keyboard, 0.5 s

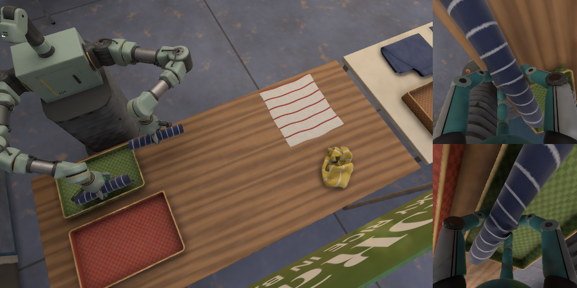R -511 1129 241, 0 100 0, -41 0 91, 47, tips 0 -38 148, 20 19 144, -19 19 145. L -282 1067 473, 1 100 -3, 41 -3 -91, 45, tips 0 39 148, 19 -18 145, -19 -18 144. Base. Camera 1203, 0 93 37, 100 -1 0

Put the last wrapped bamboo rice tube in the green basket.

R> a3 f23 w9 x15 L> x15
